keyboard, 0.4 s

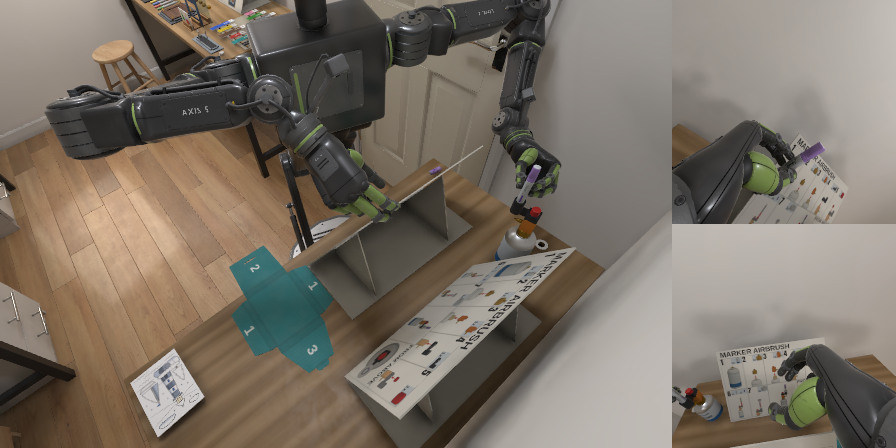R 36 443 383, 62 77 14, 23 0 -97, 40, tips 15 19 124, 24 74 125, 6 74 125, -10 40 66, -21 39 60. L 340 576 497, -59 -2 -81, -81 -2 59, 9, tips 17 -34 125, 25 -58 126, 7 -58 125, -10 -43 56, -22 -42 51. Base. Camera 825, -7 80 60, 100 9 0

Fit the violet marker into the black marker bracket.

R> x1 L> f16 x9 thumb -1 5 2 index 0 -1 1 middle 0 -2 0
